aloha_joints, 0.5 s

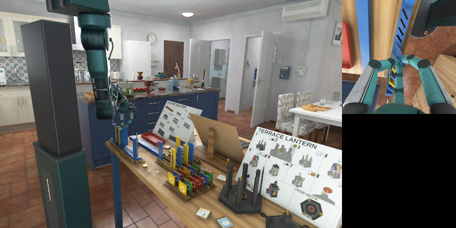R joints -46 10 103 -39 -103 -118, 362 204 178, -8 -5 -100, -86 50 4, 4, tips 0 -8 151, 13 7 154, -7 4 151. Torso joints 837. Base. Camera -419 -825 589, 75 62 -25, 64 -77 2
[-0.807, 0.169, 1.804, -0.673, -1.806, -2.062, 0.03, 0.000, -0.008, 0.151, 0.013, 0.007, 0.154, -0.007, 0.004, 0.151, 0.837, 0.000, 0.000, 0.000]

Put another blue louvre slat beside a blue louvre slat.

[-0.806, 0.162, 1.783, -0.663, -1.786, -2.039, 0.00, 0.000, -0.002, 0.148, -0.003, -0.001, 0.146, 0.002, -0.002, 0.146, 0.837, 0.000, 0.000, 0.000]
